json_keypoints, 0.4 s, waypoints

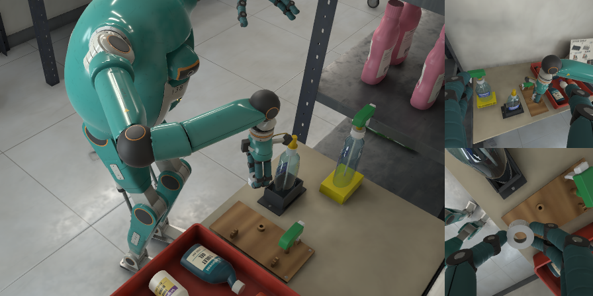R 487 -259 158, 1 1 -100, 65 -76 0, 28, tips 0 -23 145, 12 22 147, -12 23 146. L 406 -46 494, 72 -56 -42, -60 -80 5, 126, tips 0 75 145, 12 -74 147, -12 -74 147. Base. Camera 723 -1152 1090, -26 69 -68, 92 40 6
{"right": {"points": [485.9, -259.9, 277.5, 471.6, -240.5, 157.5, 502.7, -277.1, 157.5], "thumb": [0.0, -22.7, 145.1], "index": [11.5, 22.3, 146.5], "middle": [-11.5, 22.6, 146.4]}, "left": {"points": [320.2, 20.5, 544.6, 362.5, -104.8, 497.1, 449.4, 12.4, 490.2], "thumb": [0.0, 75.1, 145.4], "index": [11.5, -74.1, 146.5], "middle": [-11.5, -74.1, 146.5]}, "base": [0.0, 0.0, 0.000]}

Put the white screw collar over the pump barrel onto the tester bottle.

{"right": {"points": [511.5, -221.0, 356.1, 497.2, -213.0, 236.1, 527.3, -227.2, 236.2], "thumb": [0.0, -2.6, 138.1], "index": [11.5, 6.3, 141.5], "middle": [-11.5, 6.6, 141.4]}, "left": {"points": [320.3, 20.5, 544.5, 362.6, -104.7, 497.0, 449.6, 12.5, 490.1]}, "base": [0.1, 0.1, 0.000]}
